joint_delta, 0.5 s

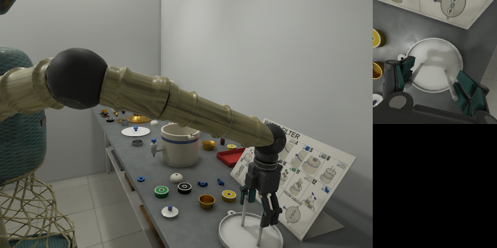R joints 113 42 38 64 -56 -68 1, 904 -524 97, 0 1 -100, 11 -99 -1, 93. Torso joints 549. Base. Camera 535 -1061 557, 24 92 -31, 97 -24 4

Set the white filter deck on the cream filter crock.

R574488501532507442530487 B500500500
